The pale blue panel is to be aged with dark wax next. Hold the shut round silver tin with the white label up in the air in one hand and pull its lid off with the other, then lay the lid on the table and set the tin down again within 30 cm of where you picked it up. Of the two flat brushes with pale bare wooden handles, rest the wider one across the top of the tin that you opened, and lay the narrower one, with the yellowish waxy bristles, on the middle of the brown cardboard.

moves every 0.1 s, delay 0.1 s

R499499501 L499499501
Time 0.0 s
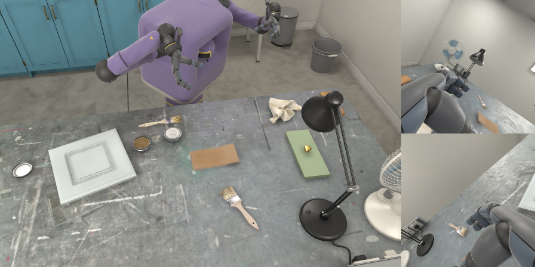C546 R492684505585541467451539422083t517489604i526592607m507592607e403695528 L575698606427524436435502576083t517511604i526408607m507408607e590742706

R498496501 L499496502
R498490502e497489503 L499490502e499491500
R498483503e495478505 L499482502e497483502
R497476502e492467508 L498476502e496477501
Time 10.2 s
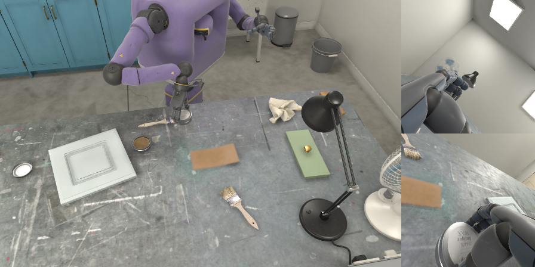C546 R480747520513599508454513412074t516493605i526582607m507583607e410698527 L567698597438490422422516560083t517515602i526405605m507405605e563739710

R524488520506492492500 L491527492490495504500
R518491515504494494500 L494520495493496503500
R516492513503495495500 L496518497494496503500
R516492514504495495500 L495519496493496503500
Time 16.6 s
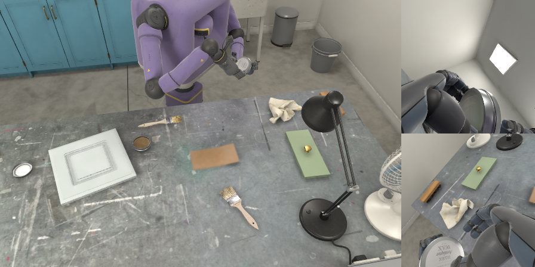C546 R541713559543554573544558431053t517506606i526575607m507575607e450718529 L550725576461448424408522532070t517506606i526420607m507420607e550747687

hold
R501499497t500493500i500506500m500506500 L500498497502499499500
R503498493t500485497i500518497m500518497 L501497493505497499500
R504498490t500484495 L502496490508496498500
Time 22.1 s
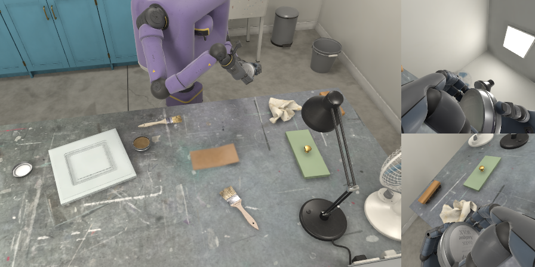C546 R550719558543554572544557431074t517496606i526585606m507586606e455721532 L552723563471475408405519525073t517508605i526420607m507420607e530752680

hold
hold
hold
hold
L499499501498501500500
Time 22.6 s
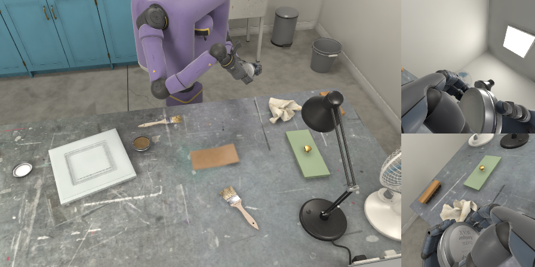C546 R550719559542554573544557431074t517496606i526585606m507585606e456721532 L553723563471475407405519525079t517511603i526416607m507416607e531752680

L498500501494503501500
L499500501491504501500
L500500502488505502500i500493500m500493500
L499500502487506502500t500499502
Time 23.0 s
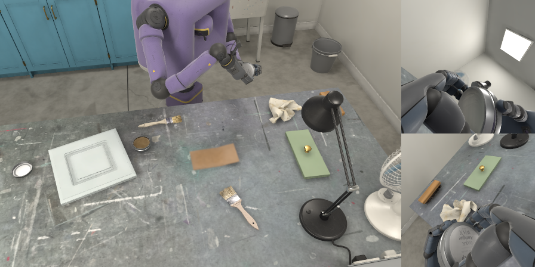C546 R550719558542554572544557431074t517496606i526585606m507585606e456721532 L552723563468468411406520526079t517511603i526416607m507416607e541749680

L498500502488506502500
L498500502490504502500t500499501
L499499501492503502500
L499499501494503501500t500501500
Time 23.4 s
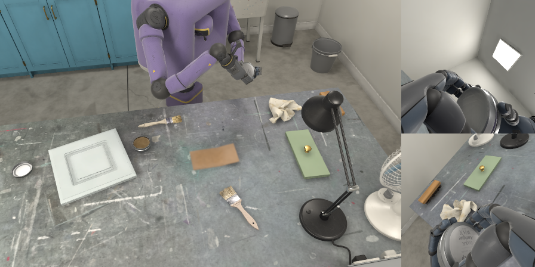C546 R550719558542554572544557431074t517496606i526585606m507585606e456721532 L552724563463452420407523529083t517510604i526409607m507409607e549744676

L499499501496502500500
hold
L499498501500500500500
hold
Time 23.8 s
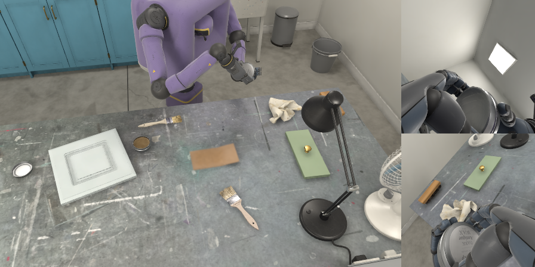C546 R550719558542554572544557431074t517496606i526585606m507585606e456721532 L552723563461447424408524531083t517511604i526409607m507409607e550743673

L500499502
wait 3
L500499502
hold
hold
Lt500497501i500502500m500502500
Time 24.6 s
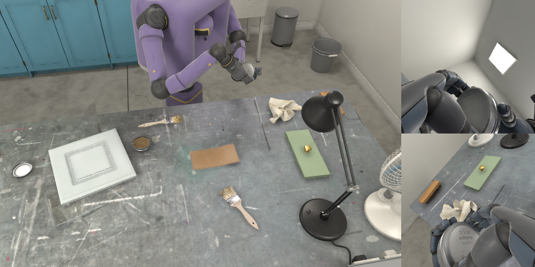C546 R550719558542554572544557431074t517496606i526585606m507585606e456721532 L552724564461447424408524531083t517511604i526409607m507409607e550743674

Lt500489501i500511499m500511499
hold
Lt500494501i500510500m500510500
Lt500485502i500509501m500503501
Lt501461500i500523499m500511501
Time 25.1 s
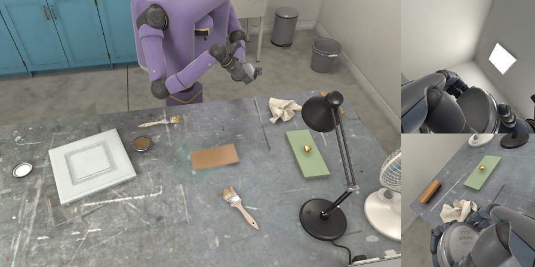C546 R550719559542554573544557431074t517496606i526585606m507585606e456721532 L552723564462447424408524530073t517505605i526416606m507416606e550743674

Lt503441490i500537494m500519500
Lt503442488i500540492m500521499
Lt504444486i500542490m500524498
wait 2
R497496498
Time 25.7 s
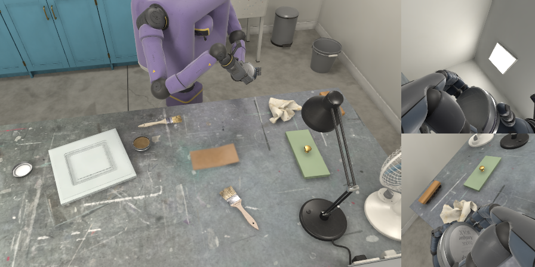C546 R550719558543554572544557431074t517496606i526585606m507585606e456721532 L552724564461447424408523531069t517500606i526416607m507416607e550743674

R495493494
R493490489
R492488485
R490487484i500458490m500475498
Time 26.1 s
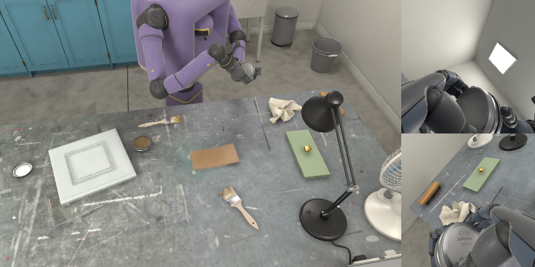C546 R548716555543554573544557431073t516495606i526584606m507584606e454720531 L552724563461448424408523531069t516500606i526416607m507416607e550743673

R490487485
R490487485
R491488486
R495492492
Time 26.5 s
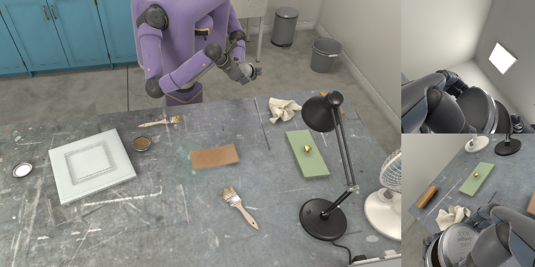C546 R544711548543554573544557431073t516495606i526583606m507583606e451716528 L552724564461448424408524531069t516500606i526416607m507416607e550743674

R498496499
hold
hold
R501506496495500503500
R503514490491500505500
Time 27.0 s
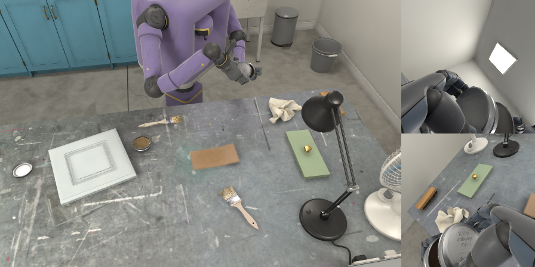C546 R543710546542554573544558431073t516495606i526583606m507583606e450715527 L552724564461448424408524530069t516500606i526416607m507416607e550743674

R504520486488500507500
R505523484485501508500
R505524483484500509500
R505525483484500509500
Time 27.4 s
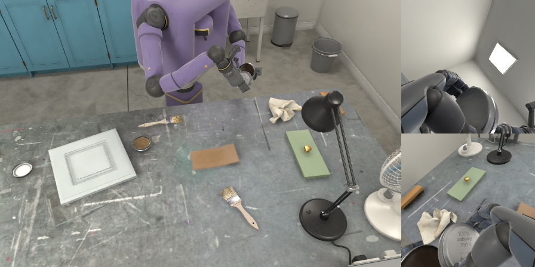C546 R544719540537570562539549422073t516495606i526583606m507583606e452713527 L552724564461448424408524531069t516500606i526416607m507416607e550743674

R505525483484500509500
R505525483484500509500
R505525482484500509500
R505525483484500509500t505559492m500476498 Lt506445486
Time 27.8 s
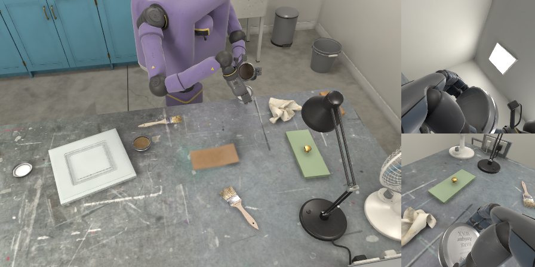C546 R546731531525586543533534412073t516495606i526583606m507583606e456712527 L552724564461448424408524530069t516500606i526416607m507416607e550743674

R505525483484501509500
R505525484484501509500
R504523487484500509500
R504521489484500509500
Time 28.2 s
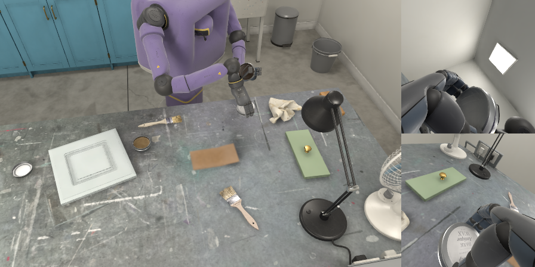C546 R548742523514596524529519406073t517495606i526583606m507583606e461713528 L552724564461448424408524530069t517500606i526416607m507416607e550743674

R503523490486500508500
R503527491490500506500
R502532492494500503500e505507506
R501534494e502508506
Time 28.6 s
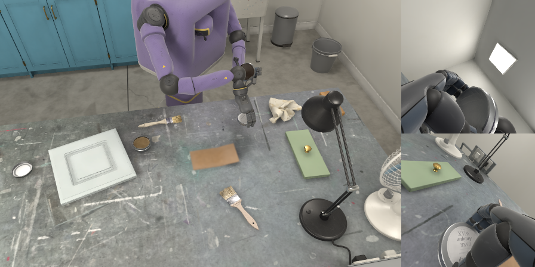C546 R550752517501600503528503404073t517495606i526583606m507583606e466715531 L552724564462447424408524530069t517500606i526416607m507416607e550743674

R500531497e501509506
R500525499
R500518501
R500512501
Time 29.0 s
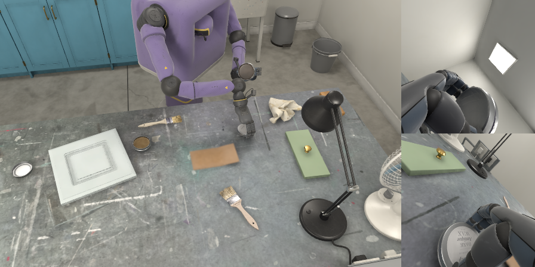C546 R550768514500600500528500404073t517495606i526583606m507583606e467719533 L552724564461448424408524531069t517500606i526416607m507416607e550743674

R499505502
hold
R499501501
hold
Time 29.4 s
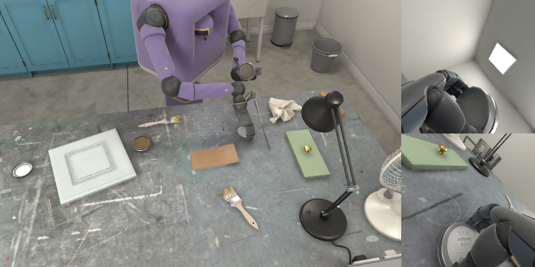C546 R550771514500600500528500404073t517494606i526583606m507583606e467720534 L552724564461447424408524530069t517500606i526416607m507416607e550743674

Lt507445486
R500499501
hold
R499499501
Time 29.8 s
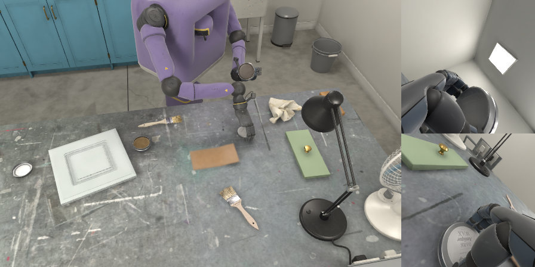C546 R550771514500600500528500404073t517494606i526583607m507583607e467720534 L552724564461447424408524531069t518500606i526416607m507416607e550743674

hold
R500498501
R500498501500500500500
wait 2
Rt503556493i500461491m500478498
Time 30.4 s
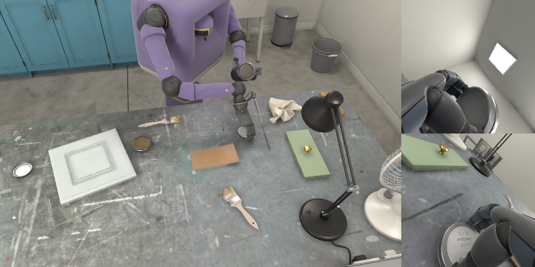C546 R551771514500600500528500404073t517494606i526583607m507583607e467720534 L552724564461447424408524531069t518500606i526416607m507416607e550743674

R499499501t501527502i500480499m500489500
R498501502t500499500i500501500m500501500
Rt500498499i500502500m500502500
Rt500497499i500504500m500504500
R499499501t500492496i500513497m500513497
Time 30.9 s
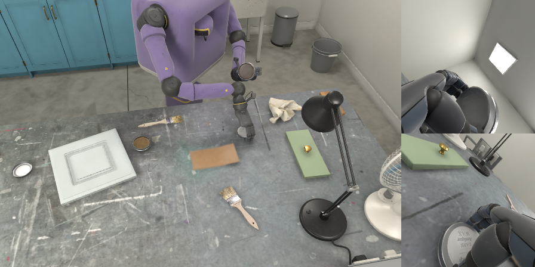C546 R550771514500600500528500404079t517491605i526585606m507585606e467720534 L552724564461447424408524531069t518500606i526416607m507416607e550743674

Rt500489494i500514496m500515496
Rt500493496i500509497m500511497 Lt504445487
Rt499498499m500503499
Rt501501501i500499500m500499500
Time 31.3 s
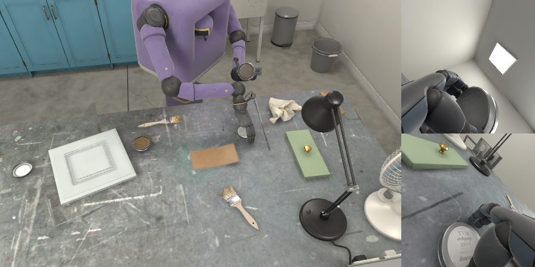C546 R550772514500600500528500404083t517482600i526598603m507598603e467720534 L552724564461448424408524531070t518500606i526416607m507416607e550743674

hold
hold
Rt499501500
R499491501
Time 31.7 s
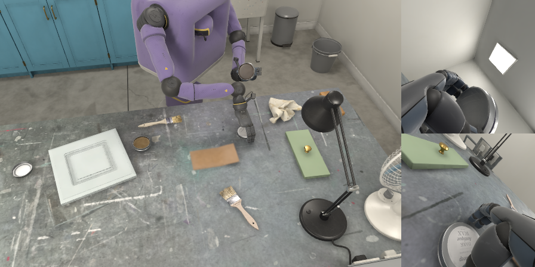C546 R550771514500600500528500404083t518483601i526597603m507597603e467720534 L552724564461447424408524531069t517500606i526416607m507416607e550743674

R499480501t499500500
R499466504
R499456508
R497457509504500498500
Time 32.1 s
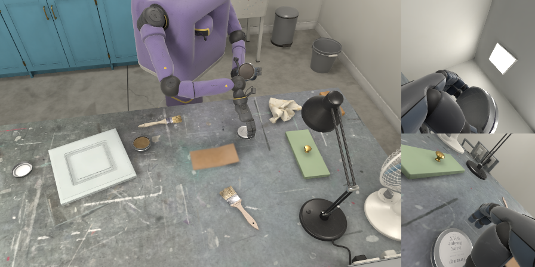C546 R550764515500600500528500404083t517484601i526597603m507597603e466718533 L552724564461448424408524531069t517500606i526416607m507416607e550743674

R496467510510500494500
R495472513514500491500e487493492
R494471516516500491500
R493469519517500491500
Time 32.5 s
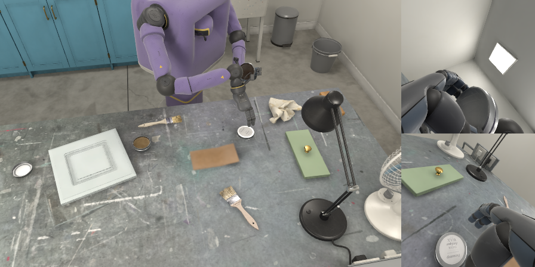C546 R549747520510598516529512405083t517484601i526597603m507597603e462714529 L552724564461448424408524531069t517500606i526416607m507416607e550743674

R493469520517500491500
R494469520516500491500
R494469520516500490500
R493469520516500490500
